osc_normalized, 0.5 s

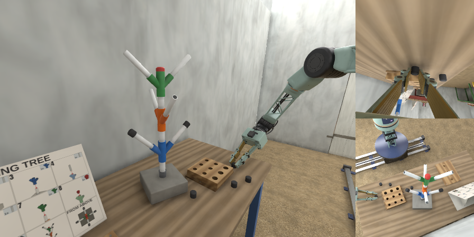R 819 -378 32, 21 80 -57, -97 26 0, 28. Camera 511 494 534, 63 -73 -27, -75 -66 1

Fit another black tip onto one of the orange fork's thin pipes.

[0.219, 0.170, 0.441, -0.032, 0.104, -0.137, 1.00]
